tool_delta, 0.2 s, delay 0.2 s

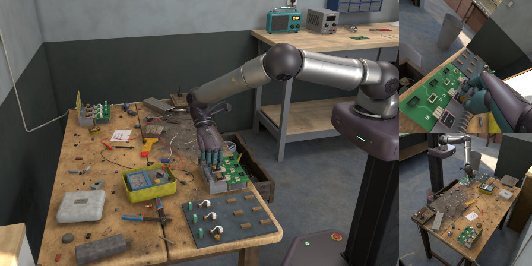R 44 656 1033, 0 100 0, 36 0 -93, 0, tips 6 39 124, 25 55 125, 7 45 70, -10 41 62, -22 41 55. Base. Camera 714, 0 46 89, 100 1 0

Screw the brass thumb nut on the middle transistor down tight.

R500500500t511507498i496491497m500500500r500500499l500500500 B500500500
